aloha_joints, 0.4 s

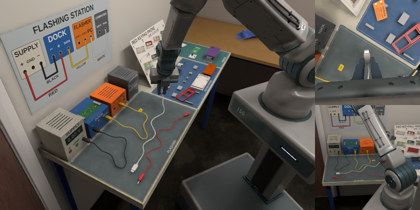R joints 19 50 -38 120 61 20 5, 317 -371 74, -6 -20 -98, -96 30 0, 14. Torso joints 507. Base. Camera 720 322 666, -37 -67 -64, -89 45 5
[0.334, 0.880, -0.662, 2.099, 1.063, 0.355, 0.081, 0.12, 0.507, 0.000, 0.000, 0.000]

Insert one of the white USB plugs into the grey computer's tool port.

[0.457, 0.851, -0.576, 2.025, 1.005, 0.339, -0.215, 0.00, 0.507, 0.000, 0.000, 0.000]
